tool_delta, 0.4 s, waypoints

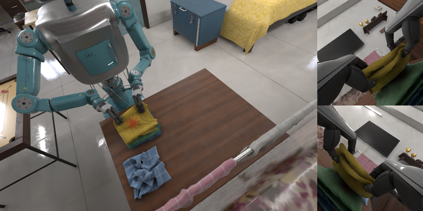R -272 618 362, 55 62 -55, 44 -78 -44, 4, tips 16 39 123, 22 57 125, 4 58 125. L -165 617 420, 22 62 -75, -18 78 60, 7, tips 16 -38 123, 21 -59 124, 4 -60 125. Base. Camera 1430, -10 81 58, 99 12 0

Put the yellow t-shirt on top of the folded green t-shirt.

R502479508500500500496t501514495i498489496m500495498 L502522509500500500496t500498499i500502500m500500499 B500500500
